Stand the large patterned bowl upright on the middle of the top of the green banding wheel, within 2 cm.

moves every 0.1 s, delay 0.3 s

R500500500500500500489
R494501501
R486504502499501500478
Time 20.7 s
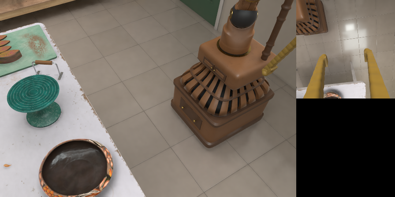C549 R615656399500600500552500414140

R474508503498502499500
R462511504497502499467
R453513505496503500500
R449515506496503500468
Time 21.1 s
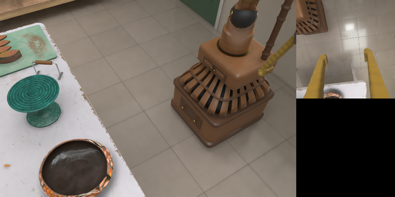C549 R610658400500600499551499414138

R448516506495504500500
R448516506495504500475
R448515506495504500500
R448515506494504500482
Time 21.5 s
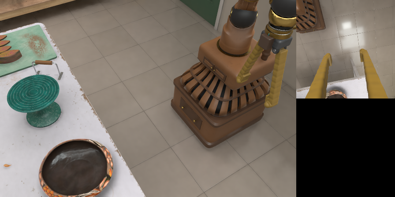C549 R590664402503600494547493412105

R447516506494505501500
R447516506494505501482
R448516506494505500500
R448516506494505500482
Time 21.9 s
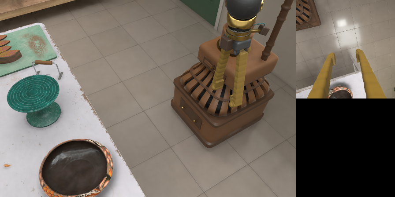C549 R567671404504599485541485410076

R447516506494505500500
R447516506494505500500
R448516505493506500500
R448516505493506501500
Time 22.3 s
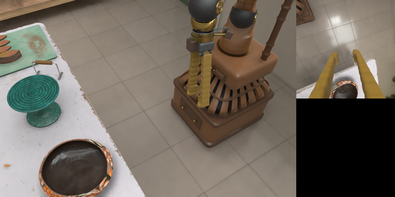C549 R544678407505597476534476409053

R447515506494506501500
R447516505494506500500
R448516505493505500500
R448517505493505500500
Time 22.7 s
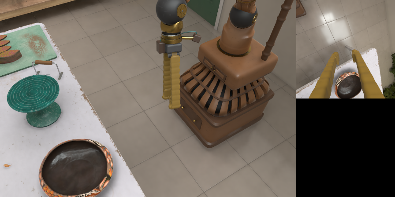C549 R521685409504594466526466410051

R448517505494506500500
R448517504494506500500
R448517504494505500500
R448518504494505500500
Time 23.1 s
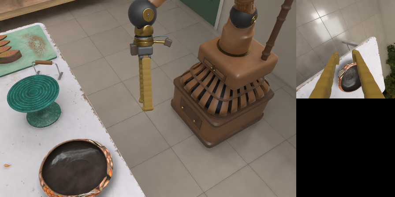C549 R498692411503590457518457412051

R449518503494505500500
R448518503494505500500
R448520503494505500500
R449520501495504500500
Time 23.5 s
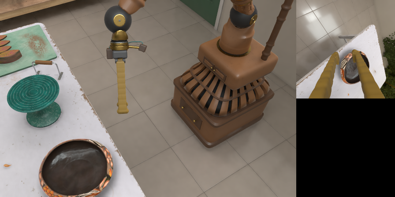C549 R475700413502586449511449415051

R450521500495504500500
R451522499495504500500
R457523497496504500500
R464523495497503501500
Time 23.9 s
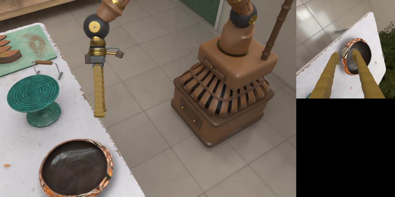C549 R452709413500582443505443418051

R474520493
R485516492499501501500
R493510493
hold
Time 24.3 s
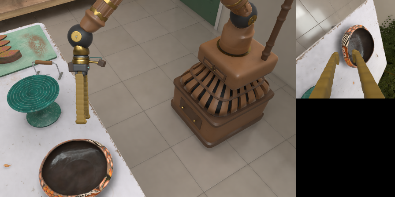C549 R434719412499579439502439421051

hold
hold
hold
hold
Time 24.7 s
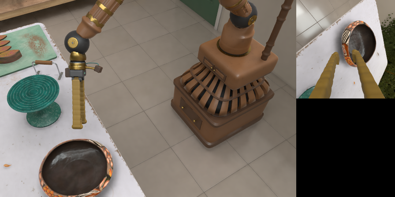C549 R431723410498579439501439421051

R500508494
R500517487
R500525482
R500528479
R500528478499501500500
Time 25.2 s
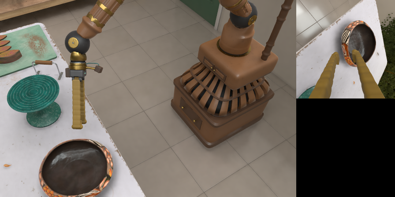C549 R431724409497579439501439421051

R499525480
R499521484
R499518487
R500512490
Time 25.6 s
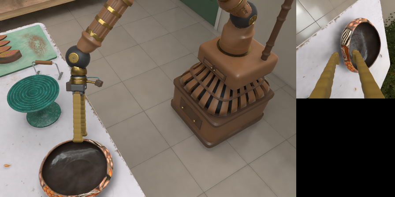C549 R431736400498579439501439421051

R500508493
R500504496
hold
hold
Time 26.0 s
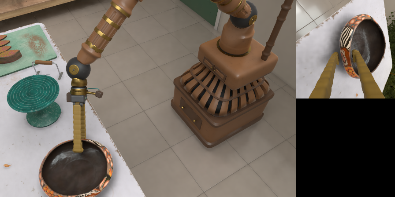C549 R431743394497579438501438421051

R500499501500500500460
R500500501500500500460
R500500500500500500460
hold
R500499500500500500460
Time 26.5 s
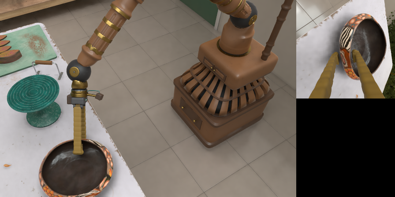C549 R431744393497579438501438421051

R500499500500500500460
R500500500500500500466
hold
hold
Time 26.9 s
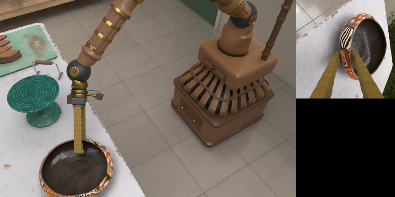C549 R431745393497579438501438421034

R500497499
hold
hold
R500492499493500500500
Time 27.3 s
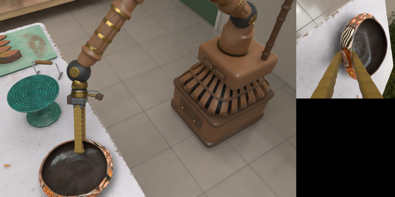C549 R431745393497579439501439421021

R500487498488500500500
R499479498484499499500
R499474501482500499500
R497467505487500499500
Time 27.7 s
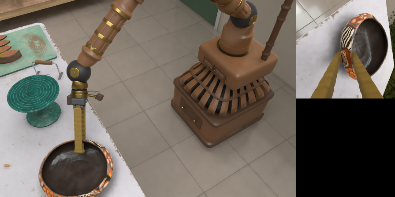C549 R431745393497579439500439421021

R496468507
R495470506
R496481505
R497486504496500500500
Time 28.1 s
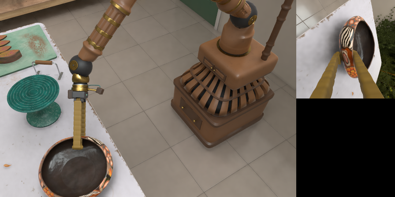C549 R431736393498569427500427431037

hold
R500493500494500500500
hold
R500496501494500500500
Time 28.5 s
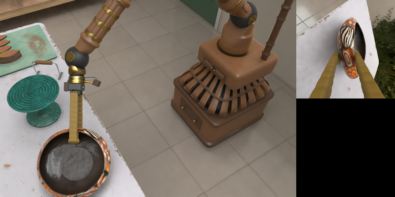C549 R429729395498569427500427431048

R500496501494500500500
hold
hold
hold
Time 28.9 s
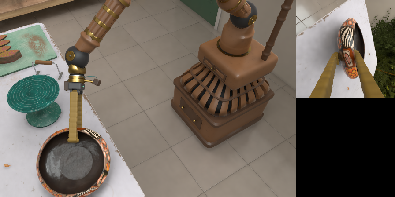C549 R429728395498567426500426433049

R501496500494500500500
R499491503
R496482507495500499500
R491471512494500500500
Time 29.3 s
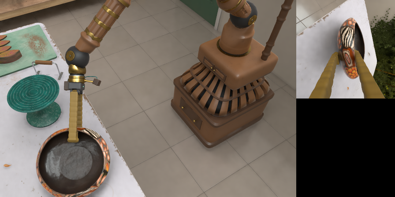C549 R429728395498567425501425433048

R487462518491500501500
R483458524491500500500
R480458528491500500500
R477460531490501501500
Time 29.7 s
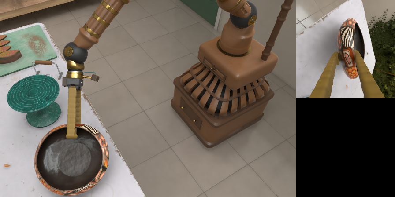C549 R427722398498565424500424435048

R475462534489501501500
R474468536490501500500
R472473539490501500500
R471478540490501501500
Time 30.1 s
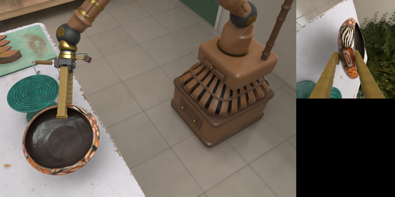C549 R419706410498558418501418442048

R469482542490500501500
R469487542490500500500
R469490543489501500500
R469494543490502500500
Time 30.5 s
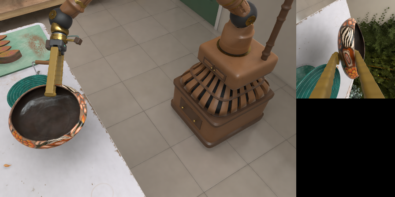C549 R407695426497549413502413451048

R468496544491501500500
R469500542492500500500
R471502540492501501500
R475507535
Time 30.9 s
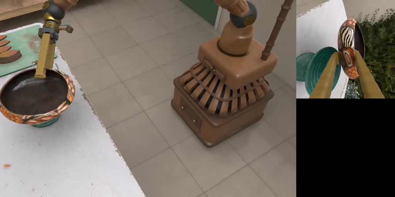C549 R393691445497540408502408460048

R479510529495501500500
R485515520
R491517512
R497515505
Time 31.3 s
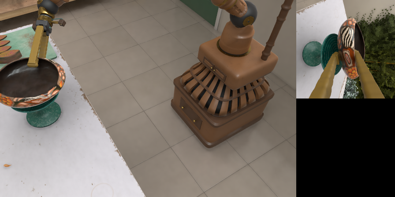C549 R380693463497536407502407464048

R500511502
R500504500
hold
R501503500
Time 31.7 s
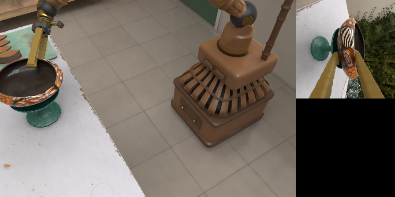C549 R375702469497536407502407464048

hold
hold
R500497501496500500500
hold
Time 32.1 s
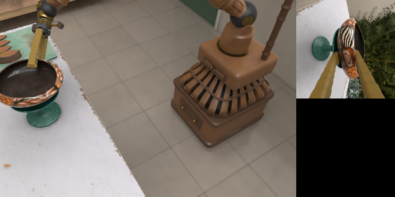C549 R375702469497536407502407464048

hold
hold
R500497501496500500500
hold
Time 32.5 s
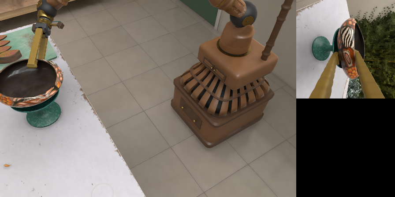C549 R375702469496536407502407464048

hold
hold
hold
R501499499499500500534
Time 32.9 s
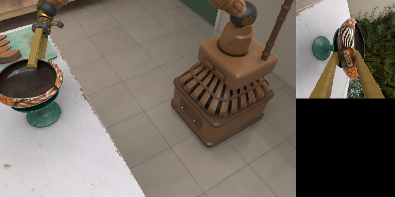C549 R375702469496537407502407463048

hold
R500499500
hold
hold
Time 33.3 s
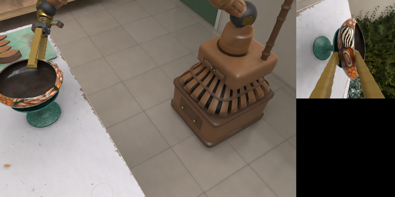C549 R375702469496539408502408461047

hold
hold
hold
hold
hold
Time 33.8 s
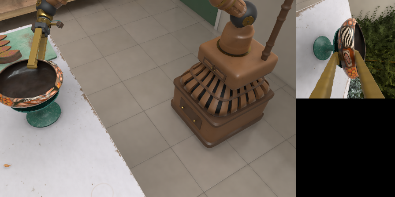C549 R375702469497539408501408461047

hold
hold
hold
hold
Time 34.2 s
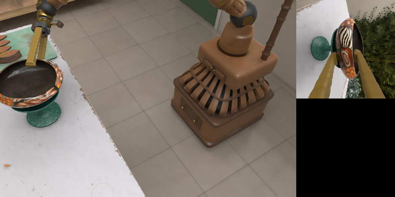C549 R375700469496536407502407464065

hold
hold
hold
hold
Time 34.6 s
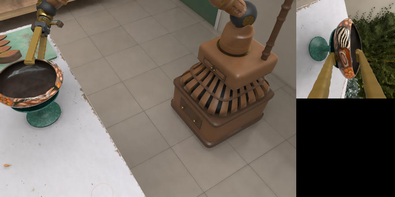C549 R375699468496534406502406466077

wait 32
R501511506
R502511510502499500500
R502508518501499500500
R501504527
R501492534
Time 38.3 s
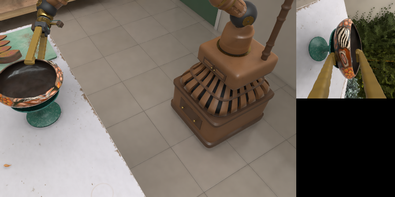C549 R375699468496534406501406466077

R502485537
R502483540
R502483539
R502484532
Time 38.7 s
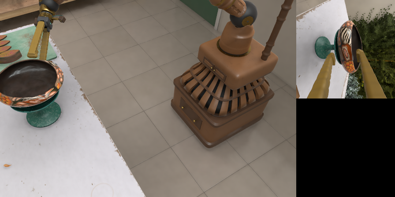C549 R376698480497534406502406466082

R501488524
R500494514
R500497506
hold
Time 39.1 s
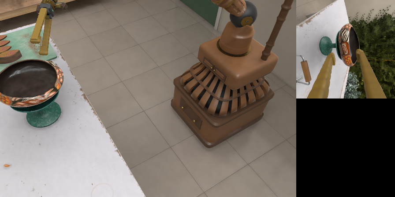C549 R376691496497535406502406465082

hold
hold
hold
hold
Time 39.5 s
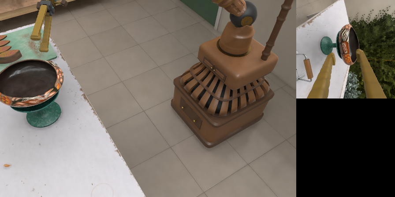C549 R376690498497535406502406465082

hold
hold
hold
hold
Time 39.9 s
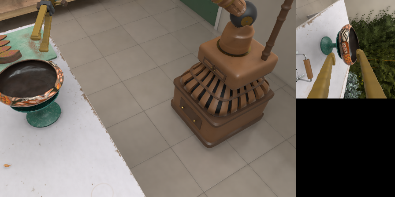C549 R376690498497535406502406465082

hold
